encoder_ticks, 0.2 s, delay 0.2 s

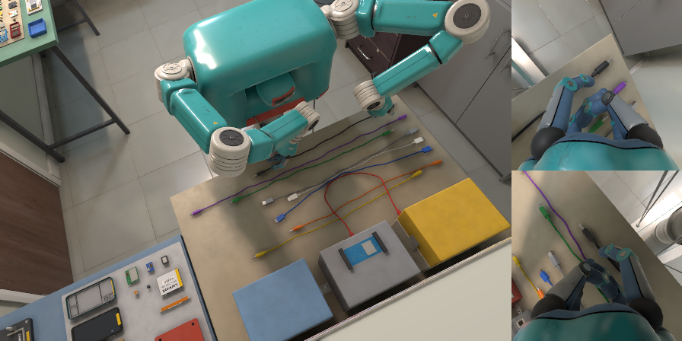R joints 102 12 -97 110 103 -96 23, 263 -80 41, 2 -57 -82, -3 82 -57, 0, tips 0 24 80, 13 0 124, 0 -5 96, -13 0 124. L joints 98 64 -118 144 85 -88 23, 232 356 38, -17 55 -82, -26 78 58, 0, tips 0 -24 80, 13 0 123, 0 5 97, -13 0 123. Torso joints 423. Base. Camera 774 -205 1021, -46 6 -89, 36 92 -13
3209,2182,947,3303,3221,960,2304,0,0,24,80,13,0,124,0,-5,96,-13,0,124,3160,2780,701,3681,3015,1049,2311,0,0,-24,80,13,0,123,0,5,97,-13,0,123,423,0,0,2048

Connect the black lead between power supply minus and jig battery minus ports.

3208,2201,939,3336,3207,966,2302,0,0,24,85,13,0,124,0,-12,85,-13,0,124,3291,2720,527,3683,3017,1187,2322,0,0,-24,85,14,0,124,0,12,85,-14,0,123,423,0,0,2048
